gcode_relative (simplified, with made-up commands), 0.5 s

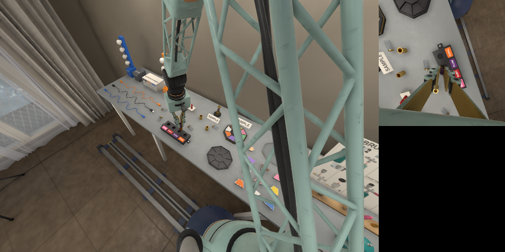R 466 524 112, 1 -1 -100, -75 66 -2, 13. Base. Camera 45 244 767, 53 27 -81, 45 -89 0

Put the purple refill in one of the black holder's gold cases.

G91 G1 X-6.7 Y4.9 Z-12.6 A0.0 B0.0 C0.8 S0.0
